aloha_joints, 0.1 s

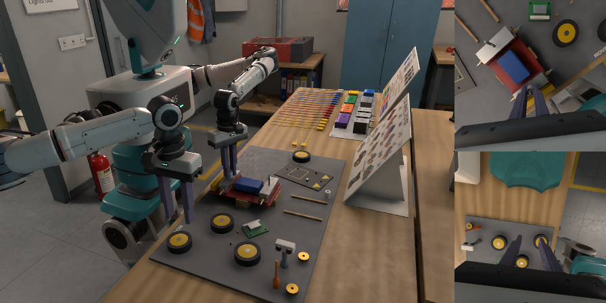R joints 128 70 -111 126 -71 95 -35, 340 -295 177, 0 0 -100, -100 0 0, 45. L joints 105 24 -102 126 98 -78 -111, 304 57 88, 0 0 -100, -51 -86 0, 16. Torso joints 371. Base. Camera 732 -789 658, -41 79 -46, 90 43 -5
[1.832, 0.423, -1.772, 2.196, 1.713, -1.359, -1.940, 0.13, 2.232, 1.223, -1.941, 2.204, -1.248, 1.653, -0.613, 0.35, 0.371, 0.000, 0.000, 0.000]

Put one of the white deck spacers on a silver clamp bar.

[1.831, 0.423, -1.773, 2.196, 1.711, -1.358, -1.939, 0.24, 2.232, 1.223, -1.941, 2.203, -1.247, 1.654, -0.614, 0.35, 0.371, 0.000, 0.000, 0.000]
